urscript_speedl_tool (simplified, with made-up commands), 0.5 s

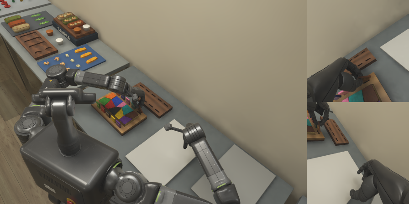R 205 873 590, -1 100 0, 30 0 95, 34, tips 15 13 124, 15 81 126, 6 43 74, -10 40 66, -22 39 60. L -25 900 820, 7 100 -6, -72 1 -70, 2, tips 15 -38 124, 24 -54 126, 6 -56 125, -10 -42 56, -22 -42 51. Base. Camera 986, 4 73 69, 100 -6 0

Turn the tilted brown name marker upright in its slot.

right: speedl(in_tool([0.000, 0.000, 0.000, 0.00, 0.00, 0.00]), a=5)
right: rq_move(164)
right: set_thumb([0.000, 0.000, 0.000])
right: set_index([0.000, 0.000, 0.000])
right: set_middle([0.000, 0.000, 0.000])
right: set_ring([0.000, 0.000, 0.000])
right: set_little([0.000, 0.000, 0.000])
left: speedl(in_tool([0.011, 0.006, 0.003, 0.00, -0.71, 0.00]), a=5)
left: rq_move(255)
left: set_thumb([0.000, 0.000, 0.000])
left: set_index([0.000, 0.000, 0.000])
left: set_middle([0.000, 0.000, 0.000])
left: set_ring([0.000, 0.000, 0.000])
left: set_little([0.000, 0.000, 0.000])
set_base([0.000, 0.000, 0.000])
